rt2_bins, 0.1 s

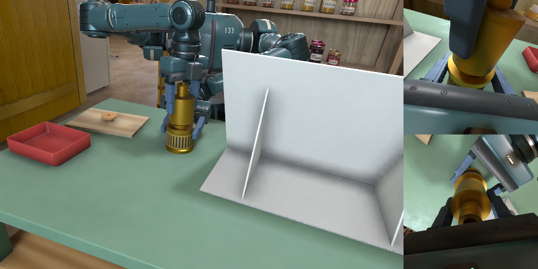R 514 -128 118, 0 -1 -100, -57 82 0, 62. L 522 -132 52, 90 -36 -24, -37 -93 0, 74. Base. Camera 1154 -183 364, -88 15 -45, 13 99 9

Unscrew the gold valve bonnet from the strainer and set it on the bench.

0 128 128 137 128 128 117 132 128 128 128 128 128 128 109 128 128 128
